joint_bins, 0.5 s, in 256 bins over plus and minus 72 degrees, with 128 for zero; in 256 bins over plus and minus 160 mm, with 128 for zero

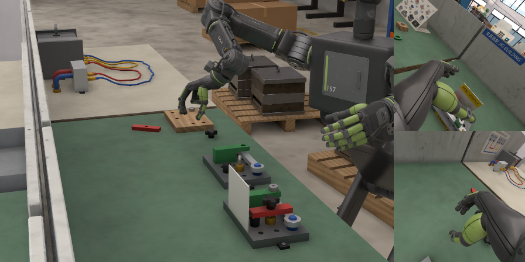R joints 127 50 -131 125 69 -99 153, 444 -325 141, 27 -7 -96, 16 -98 11, 45, tips 15 16 124, 24 77 125, 6 76 125, -10 41 64, -21 39 59. L joints 24 39 9 126 50 -70 84, 517 260 265, 53 -78 -32, -83 -56 -1, 96, tips 15 12 123, 21 -106 124, 4 -106 125, -13 -107 122, -28 -104 102. Torso joints 387. Base. Camera 1610 1066 710, -61 -72 -33, -76 65 -1

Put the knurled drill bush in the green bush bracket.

125 200 139 143 68 155 21 122 128 128 128 128 128 128 128 128 128 128 128 129 128 128 128 128 128 128 128 128 128 128 255 128 128 128 128 128 128 128 128 128 128 128 128 128 128 128 127 128 128 128
